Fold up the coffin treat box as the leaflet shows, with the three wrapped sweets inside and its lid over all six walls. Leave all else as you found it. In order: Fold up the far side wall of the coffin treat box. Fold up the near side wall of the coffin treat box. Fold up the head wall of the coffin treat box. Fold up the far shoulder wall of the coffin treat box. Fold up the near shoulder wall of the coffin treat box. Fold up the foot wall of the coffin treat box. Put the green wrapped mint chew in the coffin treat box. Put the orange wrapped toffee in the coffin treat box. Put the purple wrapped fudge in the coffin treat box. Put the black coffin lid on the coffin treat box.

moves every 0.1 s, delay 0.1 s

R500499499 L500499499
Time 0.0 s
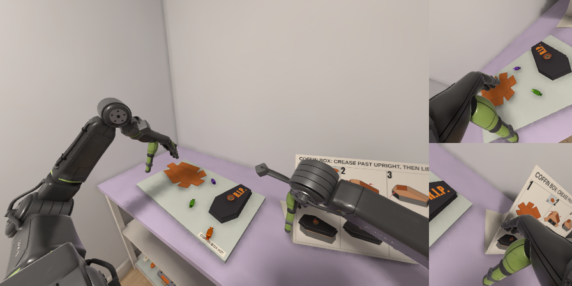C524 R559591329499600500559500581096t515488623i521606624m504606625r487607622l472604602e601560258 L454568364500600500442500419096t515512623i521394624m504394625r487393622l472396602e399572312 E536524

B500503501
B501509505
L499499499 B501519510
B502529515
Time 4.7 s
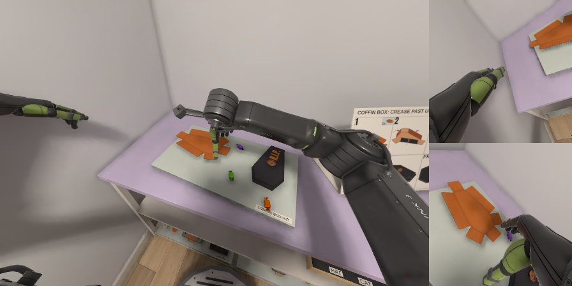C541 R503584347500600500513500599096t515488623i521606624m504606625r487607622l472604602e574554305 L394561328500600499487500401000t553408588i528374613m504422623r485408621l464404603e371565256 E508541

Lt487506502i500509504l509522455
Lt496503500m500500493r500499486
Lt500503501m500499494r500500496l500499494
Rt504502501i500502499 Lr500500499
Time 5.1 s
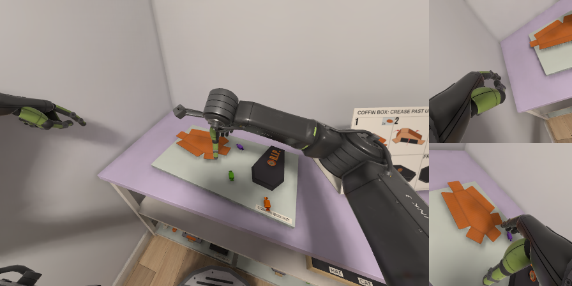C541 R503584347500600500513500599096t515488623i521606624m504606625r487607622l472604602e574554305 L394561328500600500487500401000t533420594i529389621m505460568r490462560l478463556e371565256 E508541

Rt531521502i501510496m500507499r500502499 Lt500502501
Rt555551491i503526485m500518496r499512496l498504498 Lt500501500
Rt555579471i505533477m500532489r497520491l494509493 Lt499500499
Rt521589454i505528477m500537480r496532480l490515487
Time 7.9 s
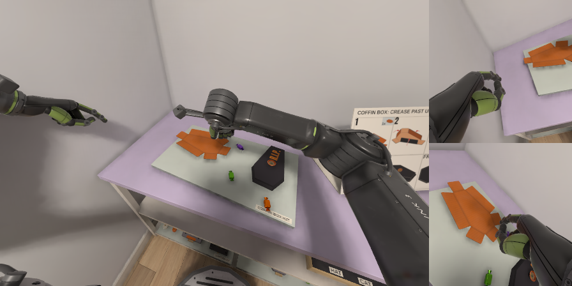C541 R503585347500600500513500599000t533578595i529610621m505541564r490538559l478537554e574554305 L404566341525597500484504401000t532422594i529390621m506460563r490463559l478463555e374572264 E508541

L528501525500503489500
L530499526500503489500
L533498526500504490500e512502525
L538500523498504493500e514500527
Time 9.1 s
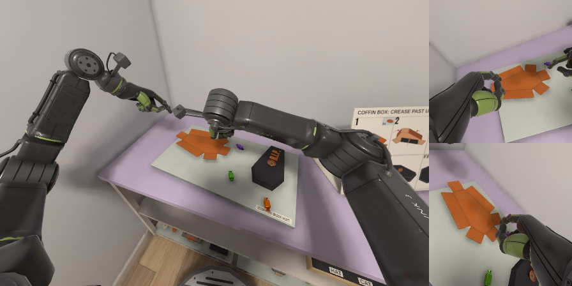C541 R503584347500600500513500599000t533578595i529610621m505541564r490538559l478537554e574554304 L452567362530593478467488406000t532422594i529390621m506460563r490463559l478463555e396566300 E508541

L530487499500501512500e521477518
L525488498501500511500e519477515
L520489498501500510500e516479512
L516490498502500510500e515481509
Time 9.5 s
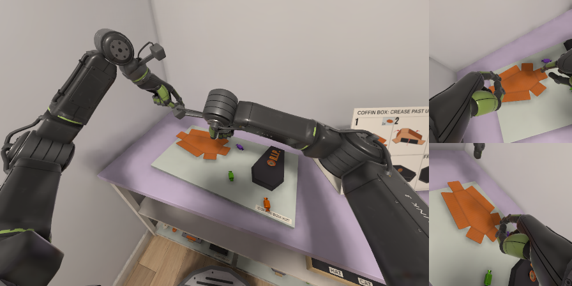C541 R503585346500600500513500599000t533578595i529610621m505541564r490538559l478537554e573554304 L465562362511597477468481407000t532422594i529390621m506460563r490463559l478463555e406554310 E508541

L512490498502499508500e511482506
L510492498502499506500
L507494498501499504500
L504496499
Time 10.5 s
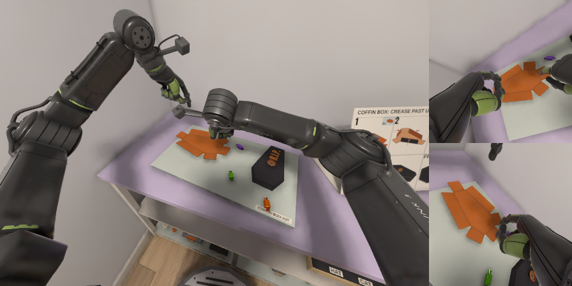C541 R503584346500600500513500599000t533578595i529610621m505541564r490538559l478537554e573554304 L470558362500598479472480406000t532422594i529390621m506460563r490463559l478463555e411548312 E508541

hold
hold
hold
R498502501500499500500 L507507506
R494506503501498501500e498498501 L513516514
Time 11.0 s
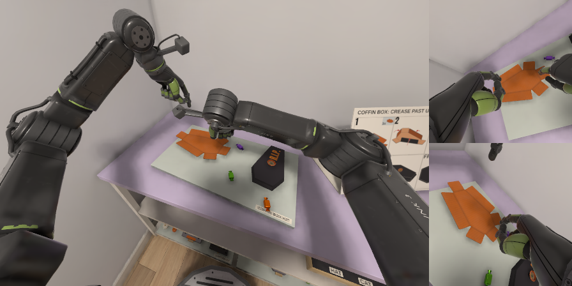C541 R503584346500600500513500599000t533578595i529610621m505541564r490538559l478537554e573554304 L470558361500598479472480406000t532422594i529390621m506460563r490463559l478463555e411548312 E508541

R490511506501497501500e497496501 L518525522499501500500
R489512508501496502500e496499501 L521528526
R488513507501495502500 L523530527500501500500
R488514506501495502500 L523531528500501500500
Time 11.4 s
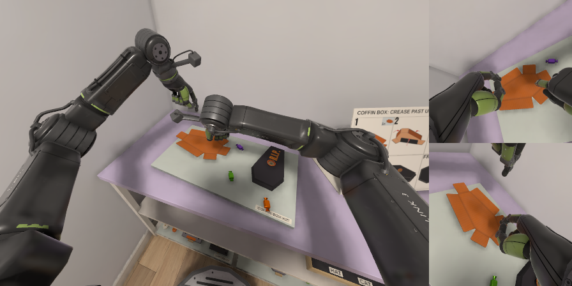C541 R499589349498600500509500600000t533578595i529610621m505541564r490538559l478537554e572553304 L477568370500597478471479407000t532422594i529390621m506460563r490463559l478463555e417551315 E508541

R490516505501496502500 L523531528
R494518505501496502500 L523532528500500500500
R497520503502496501500 L523531528500501500500
R500522501502496502500 L522533527
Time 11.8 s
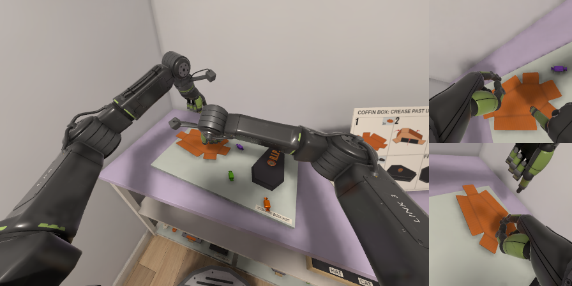C541 R494596352496600501502499600000t533578595i529610621m505541564r490538559l478537554e570557305 L486581382500597476470477407000t532422594i529390621m506460563r490463559l478463555e429555319 E508541

R502522500501495502500 L517537521
R503521500501496502500 L511540513500500500500
R502517499501497501500 L505537506e508513499
R501514499 L501529501
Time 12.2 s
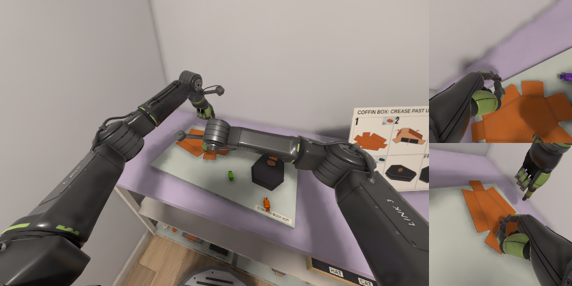C541 R494606353493600502496497600000t533578595i529610621m505541564r490538559l478537554e572563304 L493598391499597475469476408000t532422594i529390621m506460563r490463559l478463555e441560320 E508541

R501507499 L499515499
hold
L501499499
hold
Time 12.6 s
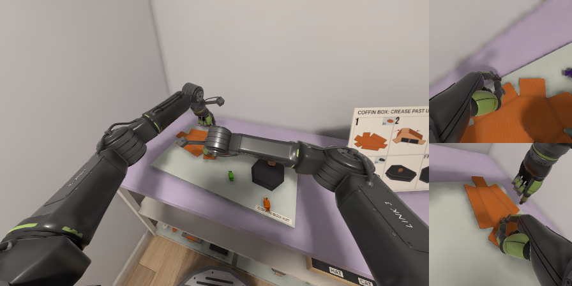C541 R495610353493600503495497600000t533578595i529610621m505541564r490538559l478537554e574565303 L493606392499597475469476408000t532422594i529390621m506460563r490463559l478463555e441563320 E508541

hold
hold
R500498499
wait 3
R500506498 L500506496
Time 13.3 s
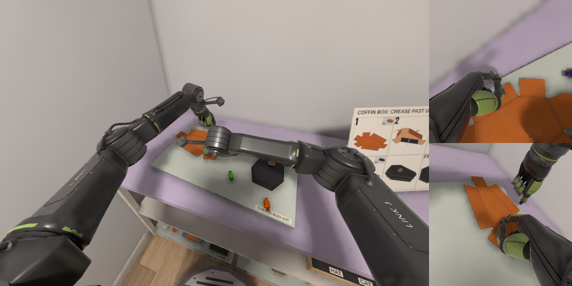C541 R495610353493600503495497600000t533578595i529610621m505541564r490538559l478537554e573565303 L493606392499597476469477408000t532422594i529390621m506460563r490463559l478463555e441563320 E508541

R500515498 L501513493
R500520497 L499511491
R501518496 L498504490
R501514495 L497500489
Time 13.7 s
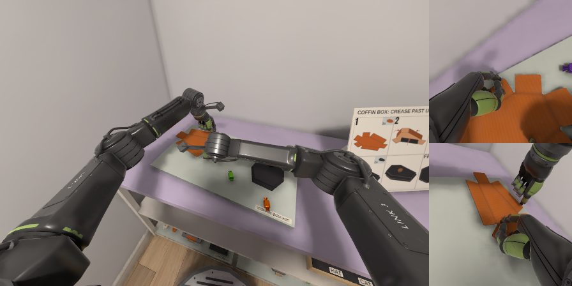C541 R494614352492600504495496600000t533578595i528612621m505541564r490538559l478537554e573567303 L493610390499597476469477408000t532422594i529390621m506460563r490463559l478463555e438566320 E508541

L497500490
L498497492
L499493494i500506503
Ri500494503 L498491494498501500500
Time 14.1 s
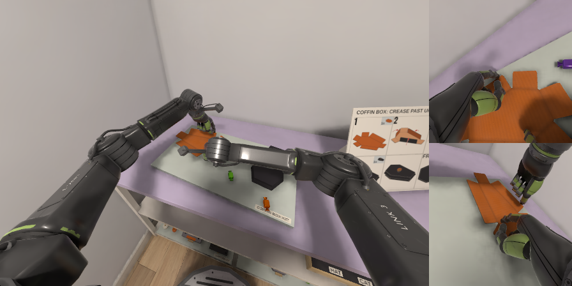C541 R494615352491599507495493600000t533578595i529614619m505541564r490538559l478537554e574569303 L492609387499597477469478408000t532422594i529381617m506460563r490463559l478463555e434568319 E508541

Ri500493503 L498490493i501509504
Ri500492503 L497489493498502501500i500511504
Ri500491504 L497488494498502501500i500504501
Ri500490504 L497489493497502501500i499500500
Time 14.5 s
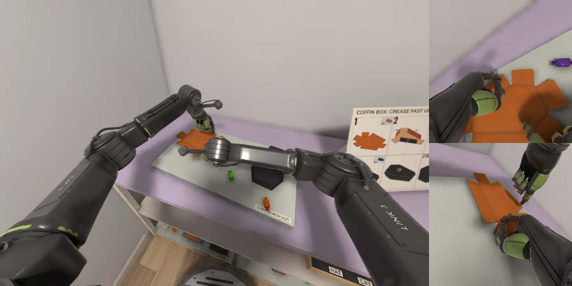C541 R494616353491599507495493600000t533578595i529615619m505541564r490538559l478537554e574569303 L491605385498597474467475409000t532422594i529392622m506460563r490463559l478463555e433566319 E508541

L497489489496503502500
Ri499489504 L494496482495503503500
Ri499488504 L491505476495503503500
Ri498487505 L491513477495503502500
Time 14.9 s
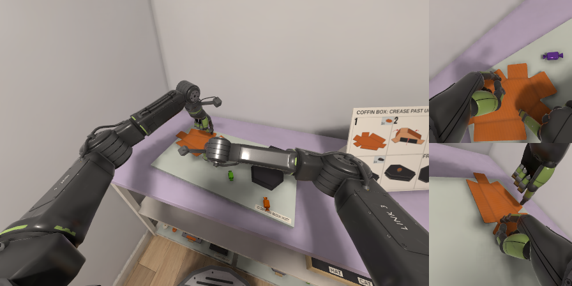C541 R494615353491599507495492600000t533578595i530614620m505541564r490538559l478537554e574569303 L489602378494595469465469412000t532422594i529390621m506460563r490463559l478463555e431565319 E508541

Ri498486505 L494516483496503502500
L497511491
Ri498485505 L499504497
Ri498484505 L500500499499500500500
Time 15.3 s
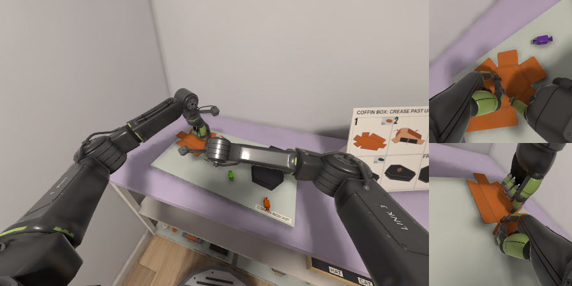C541 R494615353491599507495492600000t533578595i530614620m505541564r490538559l478537554e574569303 L486608372491593465463464414000t532422594i529390621m506460563r490463559l478463555e426569317 E508541

Ri498483505 L501497500
Ri497483505 L502488505
R502507497i497482505 L504477510
R502496498 L506471515
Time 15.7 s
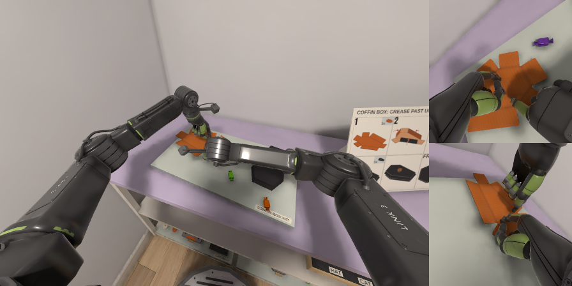C541 R494615353491599507495492600000t533578595i530612620m505541564r490538559l478537554e574568303 L487603374491593464463464415000t532422594i528390621m506460563r490463559l478463555e429566318 E508541

R502485500i497482505e497493502 L505472516501501500500
R504485504495496500500i497486504 L495483502504506498500
R506490509497492501500i499500500 L483496485508511497500e464505491
R507495512498491501500i501509498 L474503476510513496500e449512483
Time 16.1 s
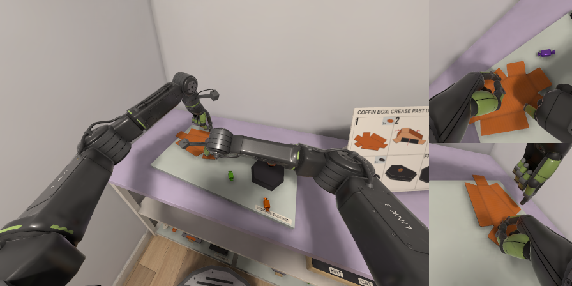C541 R495611354492600502491497600000t533578595i527595625m505541564r490538559l478537554e574566302 L486596376491594468457467416000t532422594i529390621m506460563r490463559l478463555e431561319 E508541

R507496512498490501500i502514496 L473503474510514496500e451514479
R509497513498490502500i502511497 L475503476510515495500
R510498513498490502500 L476504477509515495500
R510497513499490502500 L476504478509515496500
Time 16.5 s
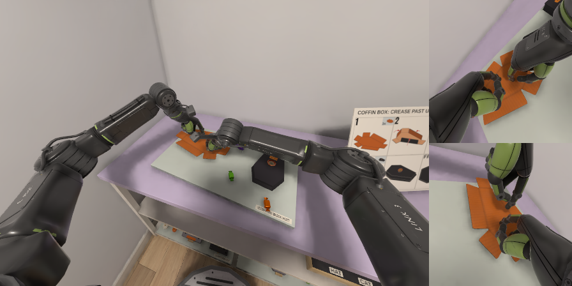C541 R499610360490599497475500597000t533578595i528609622m505541564r490538559l478537554e579565302 L474598366493599487436485425000t532422594i529390621m506460563r490463559l478463555e406568307 E508541

R508497513499490502500 L477504478510515496500
R508497513499490502500 L477504478510515496500
R508497514499490502500 L477505479509514495500
R508497514498490502500 L480511483509514495500
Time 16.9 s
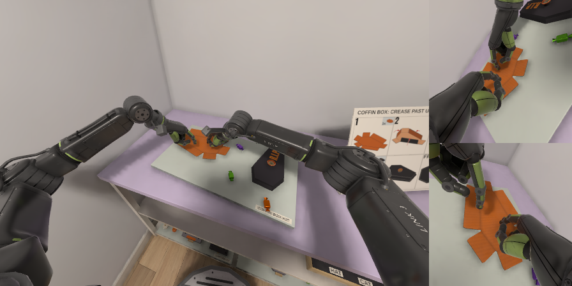C541 R502609365488599494462501592000t533578595i529609622m505541564r490538559l478537554e580565301 L465600359497600501422498437000t532422594i529390621m506460563r490463559l478463555e394571298 E508541

R508498513498490502500 L484518488509514496500
R507499511499492501500 L491521494506509497500
R505499509499494501500 L498518498502504499500
R503499505 L501511500
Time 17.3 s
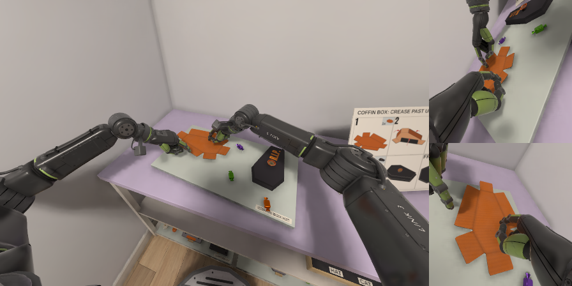C541 R504609371487599490450502587000t533578595i529609622m505541564r490538559l478537554e579565302 L459608356503599512413508451000t532422594i528390621m506460563r490463559l478463555e385573286 E508541

R502499501500499500500 L501504499500500500500
hold
L500498499
hold
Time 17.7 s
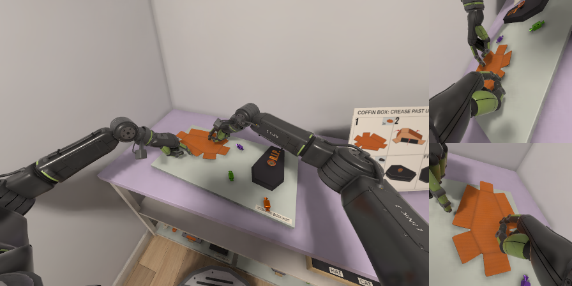C541 R505609372487599489449503586000t533578595i529609622m505541564r490538559l478537554e578565302 L459610356503599512413508452000t532422594i528390621m506460563r490463559l478463555e385574286 E508541

hold
hold
L501498500
hold
hold
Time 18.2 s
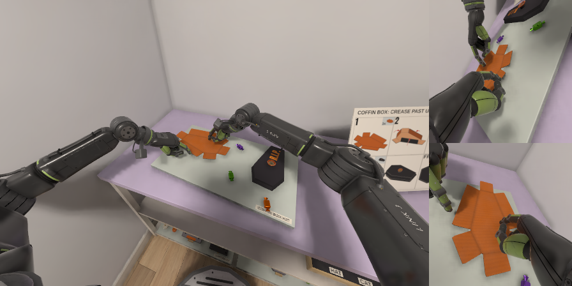C541 R505609372487599489449503586000t533578595i529609622m505541564r490538559l478537554e578565302 L459610356503599512413508451000t532422594i528390621m506460563r490463559l478463555e385574286 E508541

hold
R500507500 L500509501
R499515501 L500517503
R500520499 L503514505
R502518497 L506505506
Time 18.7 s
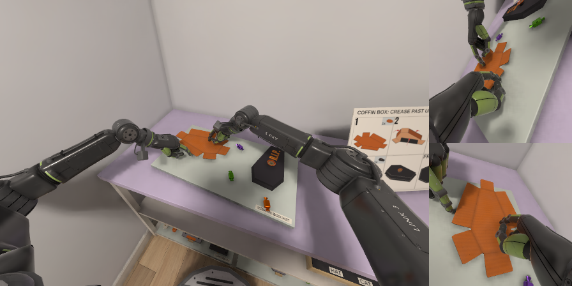C541 R505612373487599489449503586000t533578595i529609622m505541564r490538559l478537554e577567302 L459614357503599511413508451000t532422594i528390621m506460563r490463559l478463555e385575286 E508541

R503515496 L507500507
L507500508
L506497507i500495498
R500511498 L504494506i499494498
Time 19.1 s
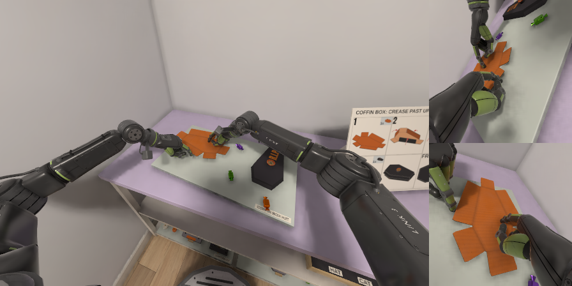C541 R505615374485599493449498586000t533578595i529614620m505541564r490538559l478537554e578569303 L461615360503599512413509452000t532422594i530397623m506460563r490463559l478463555e388577290 E508541

Ri500495502 L504491506i498493498
Ri500494503 L505489506499500501500
R501510497496499497500i500493503 L506488507i497491497
Ri500492503 L507488509499499501500i497490497
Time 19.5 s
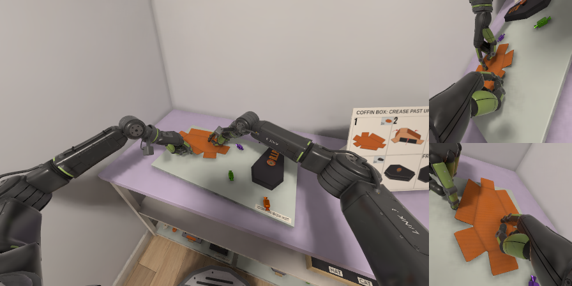C541 R505615373484599493449498586000t533578595i528615619m505541564r490538559l478537554e579569302 L462612361503599511412508453000t532422594i530400624m506460563r490463559l478463555e389576292 E508541

R500510497i500491504 L509488511498499502500i497488497
Ri501490504 L511490514497499503500i497484495
Ri501489504 L515499519497500503500i497483494
Ri501488504 L519505523497500503500i499488495
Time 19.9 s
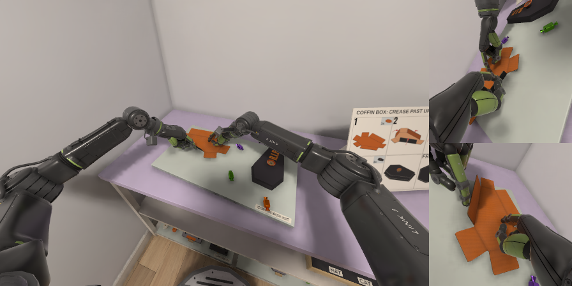C541 R505615373484599493449498586000t533578595i528616619m505541564r490538559l478537554e578569302 L465607365501600508412504453000t532422594i528393623m506460563r490463559l478463555e394575297 E508541

Ri500487505 L518513521497500503500i500491495
Ri500486505 L515516517497500502500i500492496
Ri500486505 L508512509498500502500i501495497
Ri500485505 Li501500500
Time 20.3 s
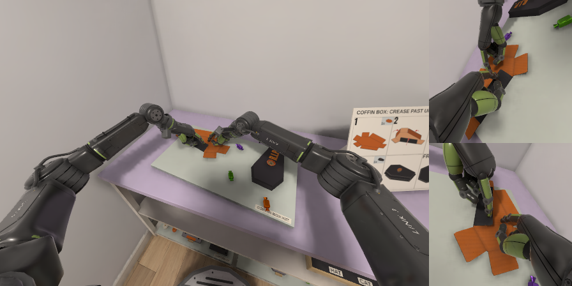C541 R504615373484598493449498586000t533578595i529615619m505541564r490538559l478537554e578569302 L472612373497600503412499453000t532422594i527381617m506460563r490463559l478463555e404577305 E508541

Ri499484505
Ri499483505 L500497499i501504502e498496500
Ri499482505 L497488496i501505503
R500508495i499482505 L493478491i501506503
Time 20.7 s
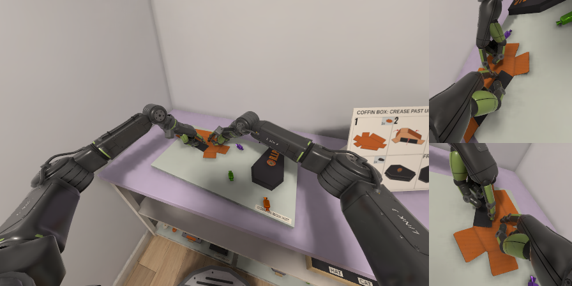C541 R504615373484598493449497586000t533578595i529614620m505541564r490538559l478537554e578569302 L472613374496600503412498453000t532422594i528380617m506460563r490463559l478463555e405576305 E508541

R500497496i499482505 L489472486i501507503
R499486496 L490472486500499500500i500506502
R499486493498500497500i498485504 L501480498498494501500i500504502
R498491490500501498500i499499501 L514490513496488502500
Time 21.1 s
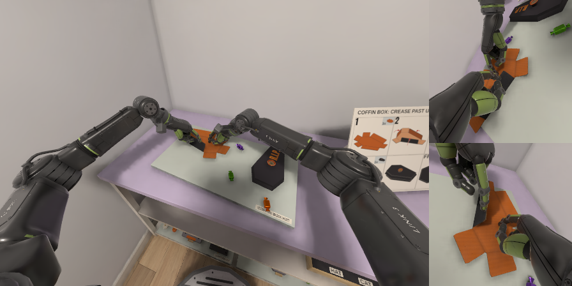C541 R504612372486599491449500586000t533578595i529599624m505541564r490538559l478537554e578567302 L469603369496600503412498453000t532422594i529388621m506460563r490463559l478463555e400572303 E508541

R499497488500502499500i500511498 L523496522495485502500
R499498487501502499500 L524496525495484503500
R497497486501502499500i500510497 L524496525496484503500
R497497486501503499500i500505498 L524496525496483502500
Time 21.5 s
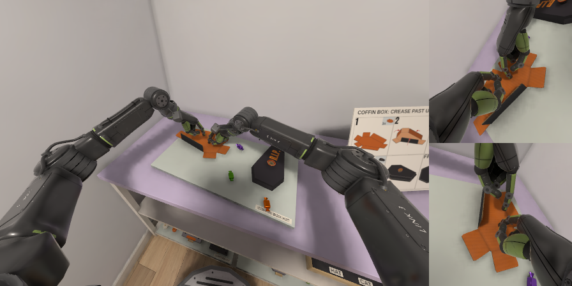C541 R503610368487599492451501587000t533578595i528604624m505541564r490538559l478537554e580566301 L476600377494600495423492436000t532422594i529390622m506460563r490463559l478463555e411569310 E508541

R497497486501503499500 L524496525496483502500
R497498486501502500500 L525497525496484503500
R498498487501502500500 L524503524496484503500
R499499487501502499500i500501500 L521510520496484502500
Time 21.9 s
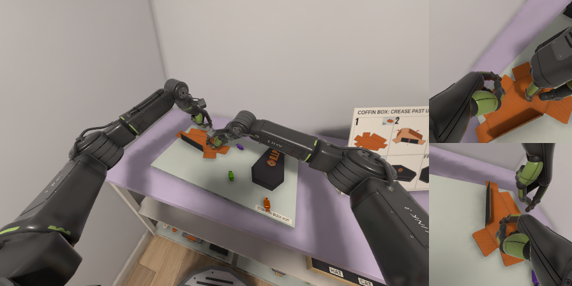C541 R502609363488599494454500589000t533578595i528609622m505541564r490538559l478537554e582565300 L486599387492599486441484420000t532422594i529390622m506460563r490463559l478463555e428564318 E508541

R498498489501502499500 L513516511498489502500
R497498491 L505518502500495501500
R498498494 L500512499500498500500
R499499497 L500504499
